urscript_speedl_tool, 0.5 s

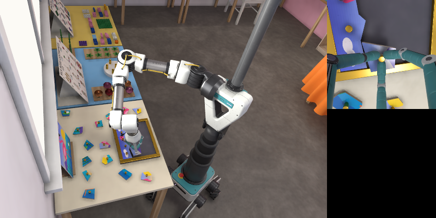R 38 1269 869, 16 98 16, 95 -11 -28, 7, tips 0 -9 199, 8 5 199, -10 6 200. Base. Camera 1328, 11 72 69, 99 -16 0

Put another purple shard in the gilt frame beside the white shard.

speedl(in_tool([-0.002, 0.000, 0.007, 0.00, 0.00, 0.00]), a=5)
rq_move(255)
set_thumb([0.000, 0.000, 0.000])
set_index([0.000, 0.000, 0.000])
set_middle([0.000, 0.000, 0.000])
set_base([0.000, 0.000, 0.000])
